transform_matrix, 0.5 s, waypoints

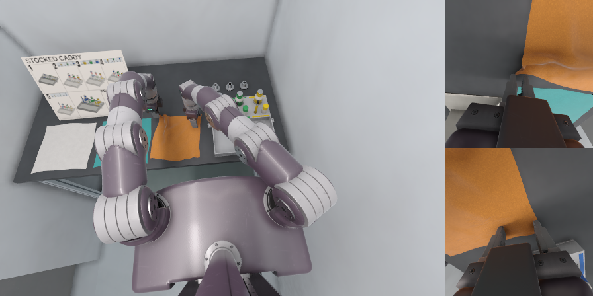R 547 75 14, -1 -2 -100, 97 -24 0, 62. L 591 275 31, 0 11 -99, -100 7 1, 15. Base. Head -6 66. Camera 3 -4 859, 40 -4 -91, -10 -100 0
right matrix: 0.236 0.972 -0.007 0.547 0.972 -0.236 -0.017 0.075 -0.018 -0.003 -1.000 0.014; gripper: 0.062
left matrix: -0.072 -0.997 -0.003 0.591 -0.991 0.071 0.110 0.275 -0.110 0.011 -0.994 0.031; gripper: 0.015
base: 0.000 0.000 0.000
head: -0.099 1.151

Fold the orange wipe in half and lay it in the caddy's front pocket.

right matrix: 0.239 0.971 -0.009 0.547 0.971 -0.240 -0.017 0.075 -0.019 -0.005 -1.000 0.012
left matrix: -0.010 -1.000 0.001 0.574 -1.000 0.010 0.006 0.258 -0.006 -0.001 -1.000 0.027; gripper: 0.009
